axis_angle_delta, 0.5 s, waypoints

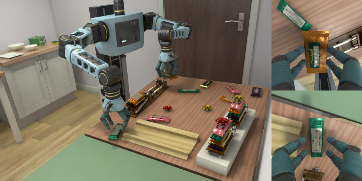R 527 -465 31, 0 0 -100, -85 -52 0, 48, tips 18 -32 131, 19 32 131, -19 31 131, -19 -32 131. L 430 -17 96, -1 1 -100, -20 -98 0, 50, tips 19 31 131, 19 -35 131, -19 -34 131, -19 32 131. Base. Camera 1193 -928 544, -69 60 -41, 68 72 -8

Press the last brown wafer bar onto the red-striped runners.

right position: 0.0 0.1 0.0; rotation: -0.05 -0.47 0.88 0.2; gripper: 4.8; thumb: 0.0 0.0 0.0; index: 0.0 0.0 0.0; middle: 0.0 0.0 0.0
left position: -2.2 -7.8 -1.8; rotation: -0.01 0.00 -1.00 55.3; gripper: 3.5; thumb: 0.0 -0.8 -0.1; index: 0.0 1.3 -0.2; middle: 0.0 1.3 -0.2; ring: 0.0 -1.4 -0.3
base: 0.0 0.0 0.0
